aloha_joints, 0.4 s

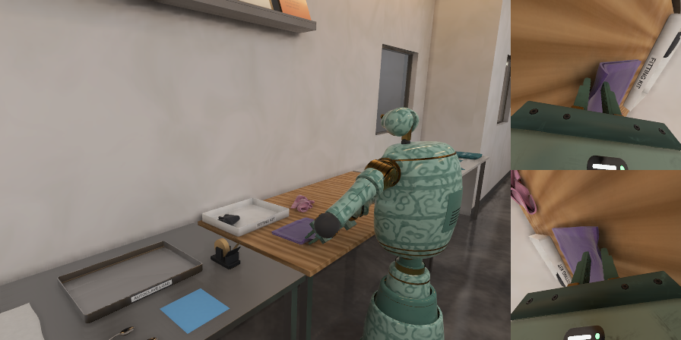R joints 55 5 -100 108 46 -127 54, 388 44 29, 71 1 -70, -70 -1 -71, 20. L joints 23 64 -66 135 15 -80 16, 384 257 26, 70 0 -71, 71 1 70, 21. Torso joints 323. Base. Camera -494 1449 706, 71 -67 -22, -69 -73 -1
[0.402, 1.117, -1.153, 2.354, 0.261, -1.405, 0.285, 0.19, 0.964, 0.092, -1.737, 1.877, 0.806, -2.208, 0.941, 0.19, 0.323, 0.000, 0.000, 0.000]

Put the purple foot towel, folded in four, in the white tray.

[0.442, 1.143, -1.124, 2.412, 0.423, -1.468, 0.259, 0.19, 0.972, 0.094, -1.677, 1.923, 0.914, -2.268, 0.939, 0.19, 0.323, 0.000, 0.000, 0.000]
